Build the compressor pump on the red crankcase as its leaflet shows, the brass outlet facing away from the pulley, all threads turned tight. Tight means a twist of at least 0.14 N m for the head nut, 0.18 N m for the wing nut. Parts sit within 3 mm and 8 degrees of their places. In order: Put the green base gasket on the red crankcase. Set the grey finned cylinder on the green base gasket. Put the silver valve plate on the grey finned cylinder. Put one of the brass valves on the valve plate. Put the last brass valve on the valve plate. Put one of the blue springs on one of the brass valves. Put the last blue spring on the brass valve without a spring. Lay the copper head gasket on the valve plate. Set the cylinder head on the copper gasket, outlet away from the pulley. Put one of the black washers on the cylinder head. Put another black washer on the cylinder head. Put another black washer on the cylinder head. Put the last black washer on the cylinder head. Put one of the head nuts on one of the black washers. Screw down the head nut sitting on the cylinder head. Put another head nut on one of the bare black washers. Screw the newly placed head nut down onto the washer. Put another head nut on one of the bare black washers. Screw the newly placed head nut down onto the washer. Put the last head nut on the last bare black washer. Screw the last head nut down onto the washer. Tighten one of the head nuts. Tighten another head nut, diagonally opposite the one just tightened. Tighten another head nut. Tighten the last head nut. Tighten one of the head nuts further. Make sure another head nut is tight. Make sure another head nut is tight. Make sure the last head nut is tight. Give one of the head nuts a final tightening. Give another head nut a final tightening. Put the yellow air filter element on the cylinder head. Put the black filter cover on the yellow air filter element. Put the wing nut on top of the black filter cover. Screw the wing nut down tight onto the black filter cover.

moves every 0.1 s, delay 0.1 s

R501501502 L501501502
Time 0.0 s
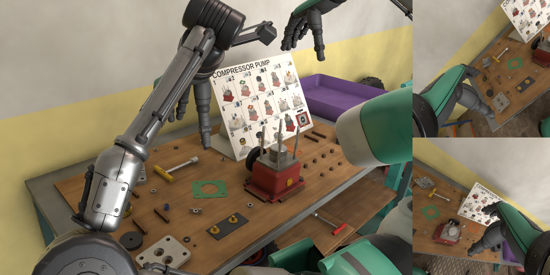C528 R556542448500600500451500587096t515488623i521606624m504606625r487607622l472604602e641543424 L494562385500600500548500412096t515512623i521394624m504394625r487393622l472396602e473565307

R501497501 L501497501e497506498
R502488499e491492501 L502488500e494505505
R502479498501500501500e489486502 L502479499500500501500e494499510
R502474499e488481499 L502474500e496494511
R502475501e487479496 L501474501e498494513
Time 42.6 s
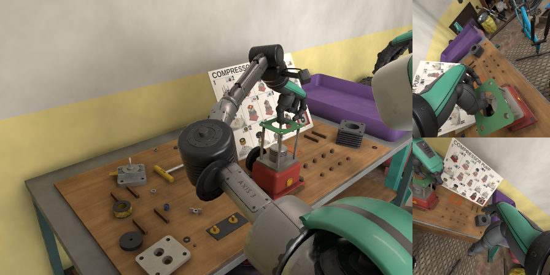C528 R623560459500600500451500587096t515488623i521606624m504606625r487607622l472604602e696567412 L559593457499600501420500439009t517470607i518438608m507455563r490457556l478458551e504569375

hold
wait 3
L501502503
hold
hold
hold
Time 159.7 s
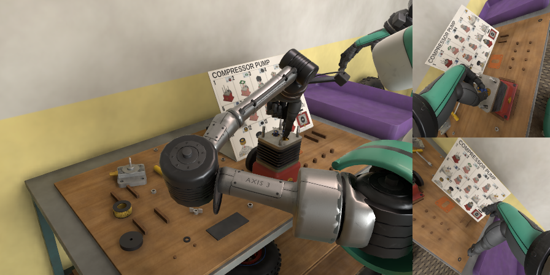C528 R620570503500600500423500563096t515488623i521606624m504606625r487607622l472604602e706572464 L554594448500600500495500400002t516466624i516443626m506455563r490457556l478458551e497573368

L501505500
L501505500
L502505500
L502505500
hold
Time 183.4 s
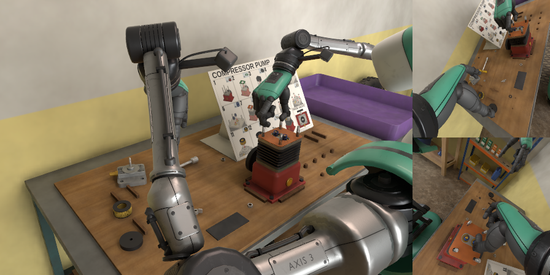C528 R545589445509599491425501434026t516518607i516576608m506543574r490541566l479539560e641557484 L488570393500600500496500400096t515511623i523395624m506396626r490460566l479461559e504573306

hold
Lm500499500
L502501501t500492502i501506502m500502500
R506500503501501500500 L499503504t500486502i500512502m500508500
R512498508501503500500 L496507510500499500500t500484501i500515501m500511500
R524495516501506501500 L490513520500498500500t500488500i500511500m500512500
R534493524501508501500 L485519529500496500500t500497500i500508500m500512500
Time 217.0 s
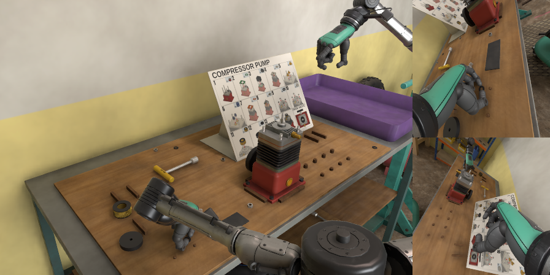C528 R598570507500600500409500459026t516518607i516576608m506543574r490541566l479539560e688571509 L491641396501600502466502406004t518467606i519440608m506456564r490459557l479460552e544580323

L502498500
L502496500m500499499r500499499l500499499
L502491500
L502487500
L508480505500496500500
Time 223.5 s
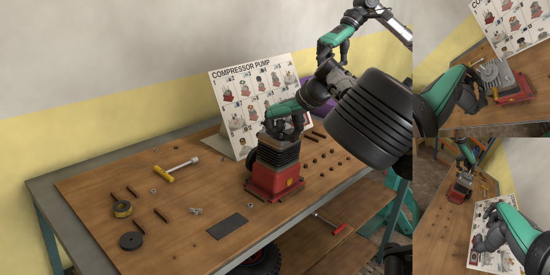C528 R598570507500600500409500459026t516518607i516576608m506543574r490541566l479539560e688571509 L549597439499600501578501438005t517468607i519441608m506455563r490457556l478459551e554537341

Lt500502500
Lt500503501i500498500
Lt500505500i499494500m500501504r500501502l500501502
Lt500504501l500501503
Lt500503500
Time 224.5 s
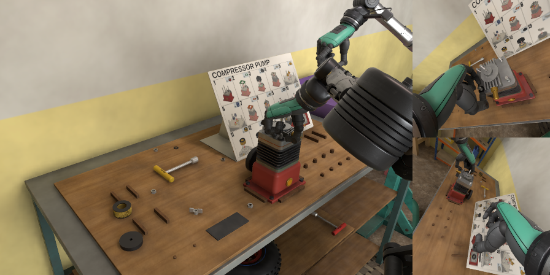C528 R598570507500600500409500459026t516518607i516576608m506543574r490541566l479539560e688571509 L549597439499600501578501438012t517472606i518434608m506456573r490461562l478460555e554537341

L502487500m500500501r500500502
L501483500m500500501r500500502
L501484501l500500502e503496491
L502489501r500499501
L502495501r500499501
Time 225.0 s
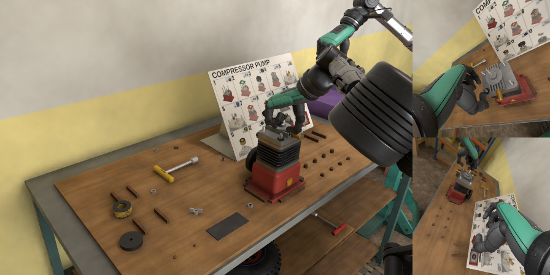C528 R598570507500600500409500459026t516518607i516576608m506543574r490541566l479539560e688571509 L549590439499600501578502438012t517472606i518434608m506456574r490461565l478460558e556534340

Ll500501501
hold
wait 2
Rt501505500i501495500 L500499495
L498497488
Ri501495500 L494495475
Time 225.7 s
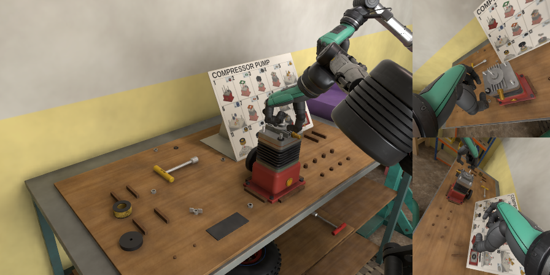C528 R598570507500600500409500459021t517522607i517572608m506543574r490541566l479539560e688571509 L548589437499600501578501438012t517472606i518434608m506456574r490460566l478461559e555534337

Ri500495500 L490493463
Ri500495500 L487490454e503513445
Rt500502500i500497500 L486489449e507516441
Rt500503500 L486489447e510521441
Rt500500499i500499500 L486490447499500499500e512526444
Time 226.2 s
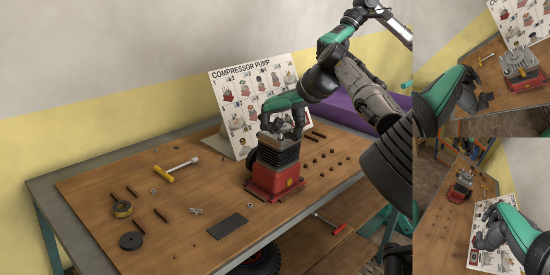C528 R598570507500600500409500459015t517525607i517567608m506543574r490541566l479539560e688571509 L541584414499600502578502438012t517472606i518434608m506456574r490460566l478461559e558540313

Rt501503498i501495498m500500499r500500499l500500499 L485490448e516527448
Rt500501500i500499500m500501500r500499500l501500500 L485489448
Rt500503499i500498499m500500499 L485489447
Rt500501501i500502501m500500501r500500501 L486489447498500500500
L485489447
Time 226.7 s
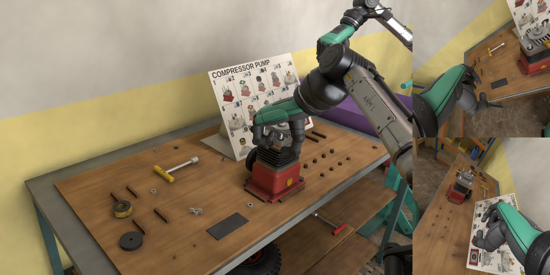C528 R598570507500600500409500459011t517528606i518564607m506543574r490540566l479539559e688571509 L533579387499600501578502438012t517472606i518434608m506456574r490460566l478461559e566554291

L485488447
L485488447499500499500
L486489448
L486490451
L488491457
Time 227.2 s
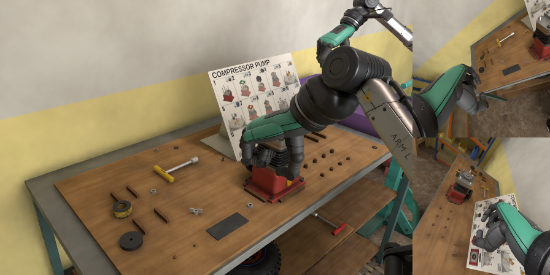C528 R598570507500600500409500459012t517528607i518566608m506543575r490540566l479539560e688571509 L525573360500600501578501438012t517472606i518434608m506456574r490460566l478461559e576568279

L492493469
L495495481
L499498492
hold
L502500500
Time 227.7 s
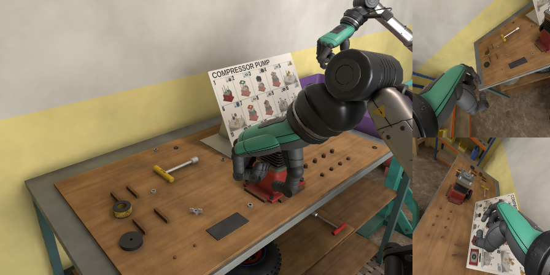C528 R598570507500600500409500459012t517528607i518566608m506543575r490540566l479539560e688571509 L522571351500600500578500438012t517472606i518434608m506456574r490460566l478461559e578571277

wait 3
B500501499
B501505492
B502513477
B504523460
B505532446
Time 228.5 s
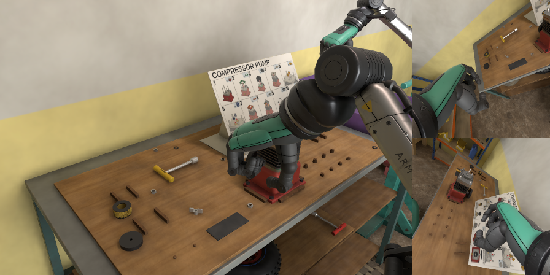C528 R603570506500600500407500464012t517528607i518566608m506543575r490540566l479539560e693571503 L518570355499600500575500433012t517472606i518434608m506456574r490460566l478461559e570571278

B507539436
B508543428
B509544425
B509543427
L502500502 B508540433
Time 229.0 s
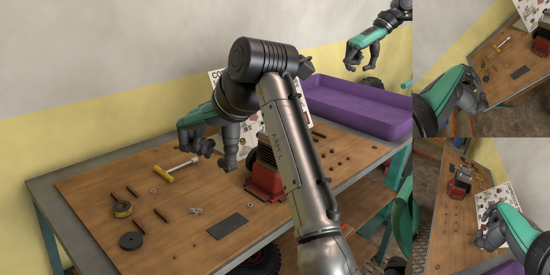C528 R620570498500600500401500488012t517528607i518566608m506543575r490540566l479539560e707571473 L501571372500600500556500417012t517472606i518434608m506456574r490460566l478461559e533571285

B506534443
B504525458
B502515474
hold
hold
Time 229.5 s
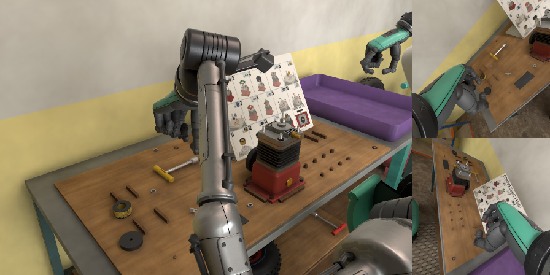C528 R628570492500600500400500501012t517528607i518566608m506543575r490540566l479539560e711571457 L494571383500600500545500411012t517472606i518434608m506456574r490460566l478461559e514571293

hold
hold
hold
hold
hold
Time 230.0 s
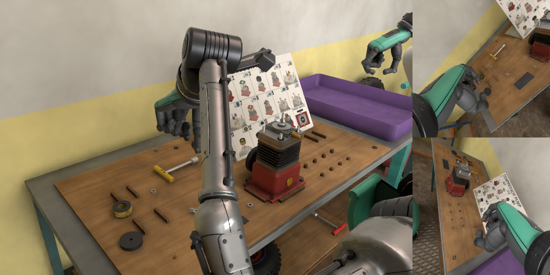C528 R628570492500600500400500501012t517528607i518566608m506543575r490540566l479539560e711571457 L494571383500600500545500411012t517472606i518434608m506456574r490460566l478461559e514571293

hold
R504505501500502500500
R505511502500504500500
R508520505500508501500
R512528508500512501500
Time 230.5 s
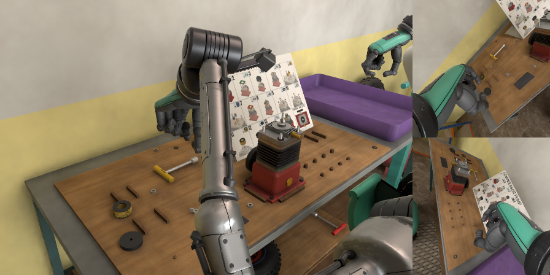C528 R629574494500600500400500506012t517528607i518566608m506543575r490540566l479539560e714573455 L494571383500600500545500411012t517472606i518434608m506456574r490460566l478461559e514571293

R516536510500516501500
R517541511500517500500
R517543511500518500500
R517542511500519501500
R517542511501519501500e512510481
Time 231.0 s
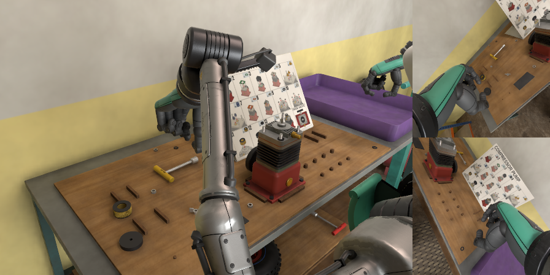C528 R637593499500600500407500536012t517528607i518566608m506543575r490540566l479539560e722580443 L494571383500600500545500411012t517472606i518434608m506456574r490460566l478461559e514571293

R517542511501518501500e509509484
R517543512500518501500e508507486
R517542512500518501500e507503487
R517542511501518500500e506501489
R516542510501518500500e504500491
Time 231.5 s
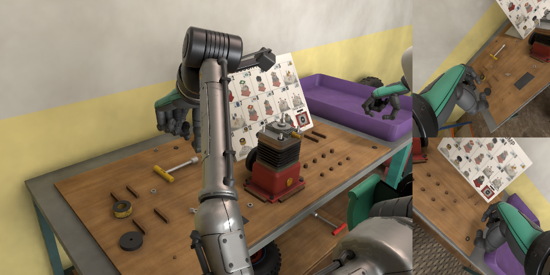C528 R645615505499600501423499564012t517528607i518566608m506543575r490540566l479539560e727583433 L494571383500600500545500411012t517472606i518434608m506456574r490460566l478461559e514571293

R514541509501515501500e502500495
R511538508500512501500
R507528505501507500500
R504520501
R502510499
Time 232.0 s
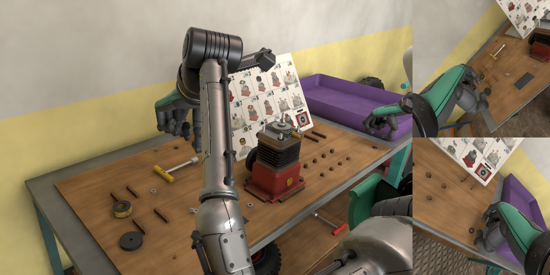C528 R649631508499600502435498576012t517528607i518566608m506543575r490540566l479539560e728583430 L494571383500600500545500411012t517472606i518434608m506456574r490460566l478461559e514571293

hold
hold
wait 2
R502506499499500501500
R502512497
R502519497
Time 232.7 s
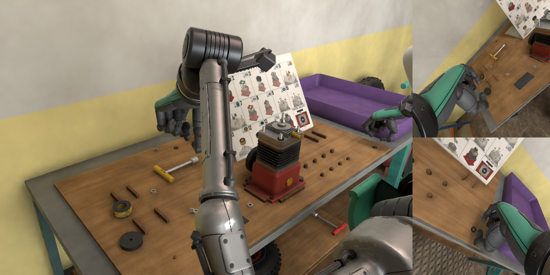C528 R649633507498600501435498576012t517528607i518566608m506543575r490540566l479539560e729583429 L494571383500600500545500411012t517472606i518434608m506456574r490460566l478461559e514571293

R501522498
R501518500
R502512500
R502506500
hold
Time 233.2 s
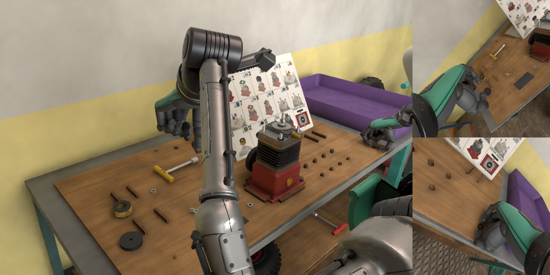C528 R649640507498600501435498576012t517528607i518566608m506543575r490540566l479539560e729582430 L494571383500600500545500411012t517472606i518434608m506456574r490460566l478461559e514571293

hold
hold
hold
R502502501
hold
R502503500
hold
hold
Ri499500500
Rt500499500
hold
Ri500501500
hold
hold
Rt500499501
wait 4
Rt500499502i499500501
hold
hold
hold
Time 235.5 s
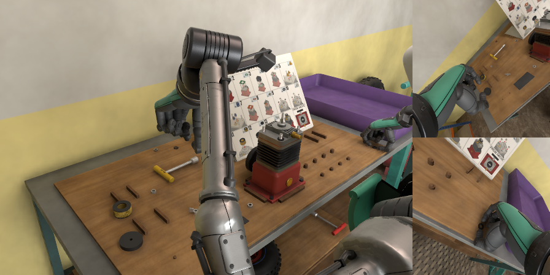C528 R649641507498600501435498576012t517528607i517566608m506543575r490540566l479539560e729582430 L494571383500600500545500411012t517472606i518434608m506456574r490460566l478461559e514571293

hold
Ri500499500
Rt500504500i500495500
Ri501495500
Rt500505500i501494500
R501502501i501494500
Ri500495500
hold
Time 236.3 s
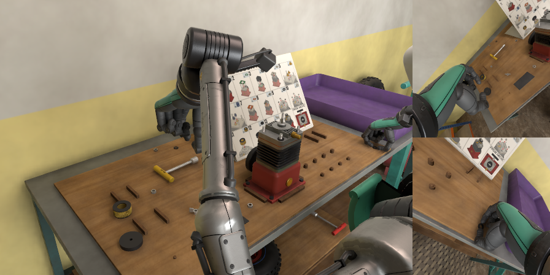C528 R649641507498600501435498576005t517532607i518559609m506543574r490540566l479539560e729582430 L494571383500600500545500411012t517472606i518434608m506456574r490460566l478461559e514571293

Rt500501498i500498498m500500499r500500499
Rt501503497i501496497m500500497r500500497l500500498
Rt501504497l500500497
Rt501503498m500500497r500500497
Rm500500497r500500497l501500497
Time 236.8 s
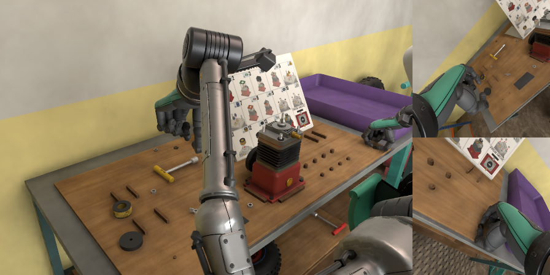C528 R649641507498600501435498576004t518532606i518559608m506543571r490540563l479539557e728582430 L494571383500600500545500411012t517472606i518434608m506456574r490460566l478461559e514571293

Rm500500497r500500497
hold
Rt499502498m500500497r500500497l500500498
hold
R502501500i501495497m500500497r500501497l500500498
hold
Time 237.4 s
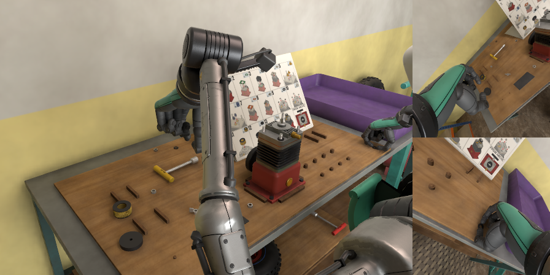C528 R649641507498600501435498576004t518532606i518559608m506544566r491540559l479539553e729582430 L494571383500600500545500411012t517472606i518434608m506456574r490460566l478461559e514571293

R502499500m500500497l500501499
R501497500m500501498r499501499l500501499
R501495500
R501491500
R499486498m500501499r500501499l500501499
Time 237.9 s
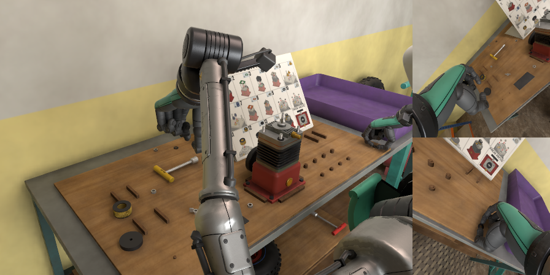C528 R649639507498600501435498576005t518532606i518559608m506544563r490541557l479540552e729582430 L494571383500600500545500411012t517472606i518434608m506456574r490460566l478461559e514571293

R489479491
R476475484500501500500
R465475477
R459476473500501500500e489498527
R457477471499501500500e485497533
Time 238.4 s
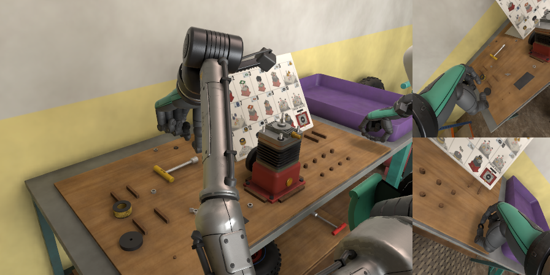C528 R638627500499600501436498577005t518532606i518559608m506545562r490542556l478541551e727581434 L494571383500600500545500411012t517472606i518434608m506456574r490460566l478461559e514571293

R457476471499502500500e480493539
R457476471e475489544
R457476471500501500500
R457477472500501500500
R457477472500502500500
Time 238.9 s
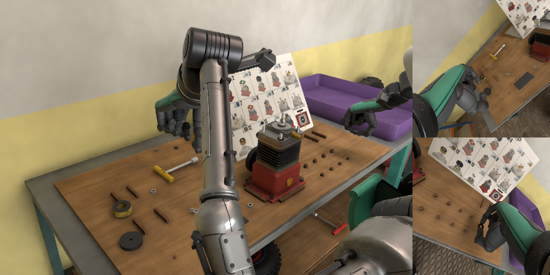C528 R615615485499600501438498579005t518532606i518559608m506545562r490542556l478541551e716577452 L494571383500600500545500411012t517472606i518434608m506456574r490460566l478461559e514571293

R457476471
R457476471499501500500
R457476471499501500500e438470538 Le501502499
R457476472e435468531
R457476472500501500500e432468524
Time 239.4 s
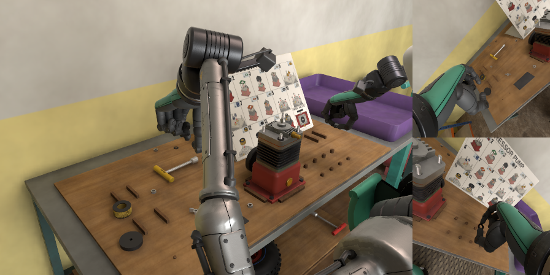C528 R592602470499600501441499580005t518532606i518559608m506545562r490542556l478541551e691565470 L494571383500600500545500411012t517472606i518434608m506456574r490460566l478461559e514571293

R457476471500502501500e430470517
R457476471e430470509
R458476472500501501500
R462480475500501500500
R469486479
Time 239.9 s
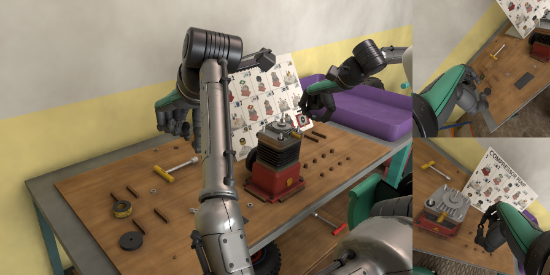C528 R570590456499600501443498582005t518532606i518559608m506545562r490542556l478541551e662552474 L494571383500600500545500411012t517472606i518434608m506456574r490460566l478461559e514571293

R481498487
R493508494
R500509499
hold
hold
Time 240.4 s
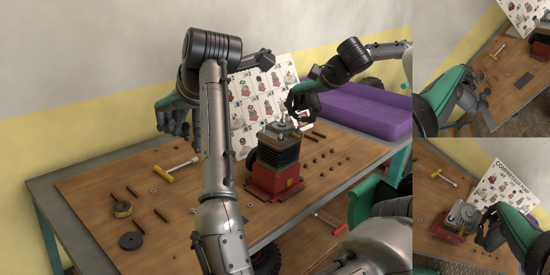C528 R562589451499600501443498582005t518532606i518559608m506545562r490542556l478541551e654551473 L494571383500600500545500411012t517472606i518434608m506456574r490460566l478461559e514571293

hold
hold
hold
hold
R502503499500501500500
R501506499
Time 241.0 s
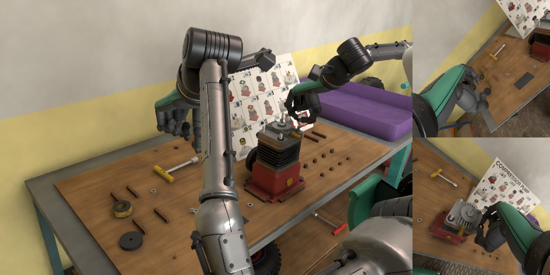C528 R562589451499600501443498582005t518532606i518559608m506545562r490542556l478541551e654551473 L494571383500600500545500411012t517472606i518434608m506456574r490460566l478461559e514571293

R501508498500501500500
R501507499
hold
R502502500
hold
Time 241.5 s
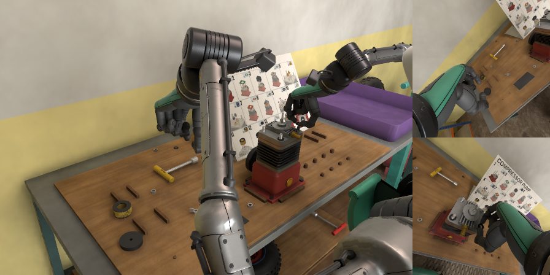C528 R562592450499600501444498583005t518532606i518559608m506545562r490542556l478541551e654552474 L494571383500600500545500411012t517472606i518434608m506456574r490460566l478461559e514571293

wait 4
R502501500
R502503501
R502505501
R502506500
R502506500
R502505500e491497498
